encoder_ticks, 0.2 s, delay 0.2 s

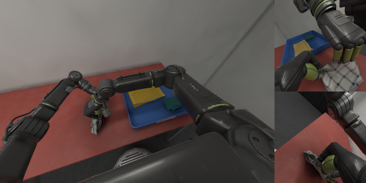R joints 75 12 -91 99 77 -51 -4, 366 128 110, 1 0 -100, -1 100 0, 1, tips 14 33 124, 19 49 125, 5 48 126, -13 47 122, -28 49 109. L joints 59 22 -58 58 103 -98 -64, 453 104 78, -42 2 -91, 23 97 -9, 0, tips 15 -36 125, 20 -50 126, 4 -50 126, -13 -47 122, -28 -49 109. Torso joints 465. Base. Camera 97 -21 607, 59 -19 -78, -30 -96 0
2901,2190,1011,3176,2923,1467,2000,1,14,33,124,19,49,125,5,48,126,-13,47,122,-28,49,109,2715,2296,1391,2710,3216,932,1315,0,15,-36,125,20,-50,126,4,-50,126,-13,-47,122,-28,-49,109,465,0,0,2048

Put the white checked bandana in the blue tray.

2917,2196,1022,3197,2932,1452,2014,0,17,53,117,19,38,120,5,41,123,-12,47,121,-28,49,109,2710,2387,1393,2899,3204,1025,1413,0,17,-60,116,20,-37,121,5,-43,123,-13,-47,122,-28,-49,109,465,0,0,2048
